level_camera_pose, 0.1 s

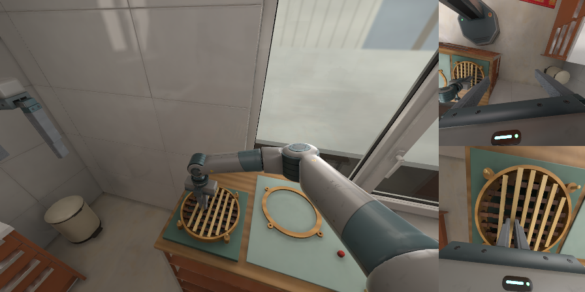R -74 668 440, 1 100 0, 96 -1 -27, 11. L -451 242 301, 0 100 0, -100 0 -7, 128. Base. Camera 741, 0 59 81, 100 0 0
R482667360501600500596499473011 L387561325500600500400500493128 B500500500

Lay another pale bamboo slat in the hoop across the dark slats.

R482669360501600500596499474000
